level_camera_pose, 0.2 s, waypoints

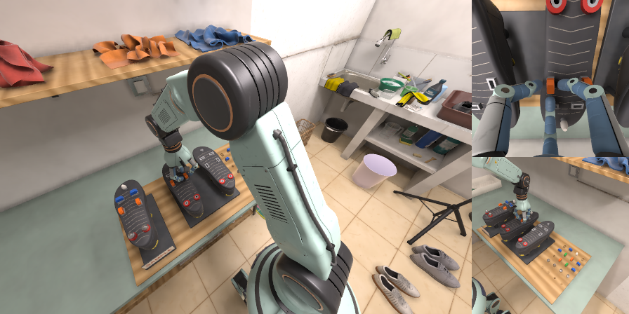R -215 538 387, 2 100 -3, -99 2 -12, 28, tips 0 -23 146, 20 11 146, -18 10 146. Base. Camera 714, 0 75 67, 100 0 0
R446635347502600497401502488028t500500500i500500500m500500500 B500500500

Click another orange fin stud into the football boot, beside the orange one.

R446633346502600497401502488031t500499501i502501500m499501501
